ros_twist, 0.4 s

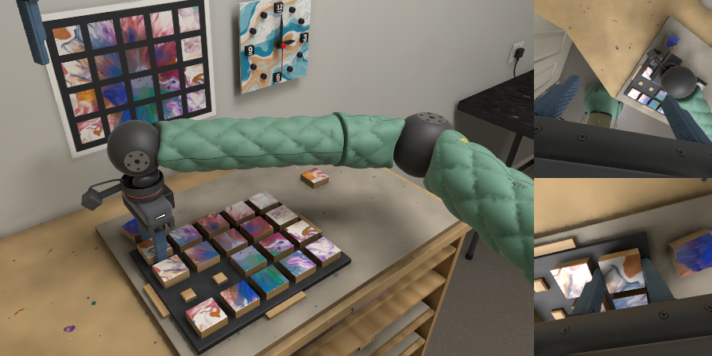R 849 -226 50, 0 0 -100, 95 -30 0, 47. L 872 -68 430, 0 0 -100, 0 -100 0, 110. Camera 334 146 611, 48 -68 -56, -81 -58 1

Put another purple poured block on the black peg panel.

right_twist: {linear: {x: -0.001, y: 0.001, z: -0.010}, angular: {x: 0.00, y: 0.00, z: 0.00}}
right_gripper: {position: 0.062}
left_twist: {linear: {x: 0.000, y: 0.000, z: 0.000}, angular: {x: 0.00, y: 0.00, z: 0.00}}
left_gripper: {position: 0.110}
